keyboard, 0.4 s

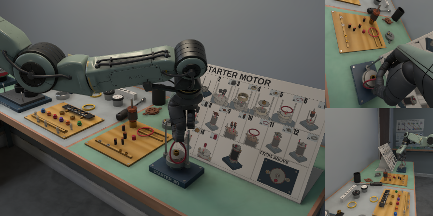R 39 472 789, 1 97 -23, -3 23 97, 0, tips 22 49 129, 25 62 131, 8 53 78, -13 51 69. Base. Camera 580, 0 42 91, 100 1 0

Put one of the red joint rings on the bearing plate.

> a1 f11 w12 k4
